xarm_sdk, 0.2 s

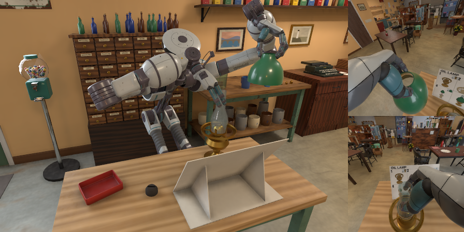R 635 -85 334, 27 45 -85, 86 -51 0, 43, tips 21 23 153, 30 87 155, 5 86 154. L 676 168 533, 20 -32 -93, -86 -51 0, 55, tips 21 -20 153, 30 -94 155, 6 -96 155. Camera 1325 -767 676, -78 48 -41, 52 85 -1
right.set_servo_cartesian([634.8, -85.3, 333.9, -180.0, -31.5, 59.2])
right.set_gripper_position(304)
right.move_thumb(21.2, 23.3, 153.3)
right.move_index(29.7, 86.7, 154.8)
right.move_middle(5.2, 85.8, 154.5)
left.set_servo_cartesian([676.2, 168.3, 533.0, -179.7, -22.2, -59.4])
left.set_gripper_position(392)
left.move_thumb(21.0, -19.6, 153.3)
left.move_index(29.6, -94.2, 154.8)
left.move_middle(5.7, -95.5, 154.9)

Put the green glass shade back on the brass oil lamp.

right.set_servo_cartesian([629.1, -93.2, 340.9, -180.0, -31.6, 59.2])
right.set_gripper_position(408)
right.move_thumb(21.2, 16.3, 153.3)
right.move_index(29.7, 97.7, 154.8)
right.move_middle(5.2, 96.8, 154.5)
left.set_servo_cartesian([675.8, 168.1, 534.7, -179.7, -22.2, -59.4])
left.set_gripper_position(286)
left.move_thumb(24.3, -44.7, 149.1)
left.move_index(28.8, -76.3, 151.6)
left.move_middle(6.3, -86.9, 152.6)
